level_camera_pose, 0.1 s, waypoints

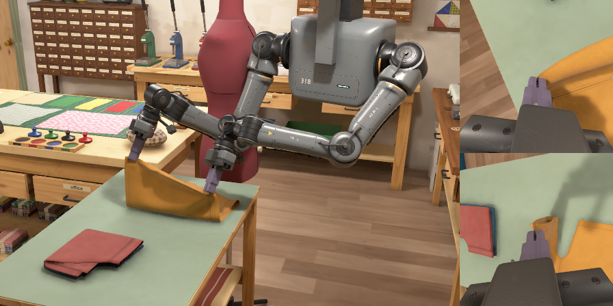R -306 614 1625, -37 90 -22, 11 28 95, 2. L -56 680 1520, -31 81 -49, -60 23 76, 2. Base. Camera 795, 0 35 94, 100 -1 0
R424654656463590478511528595002 L486670630469581451440523576002 B500500500

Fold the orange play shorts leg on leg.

R426651661463590479511527596000 L487669633469582451440523576001
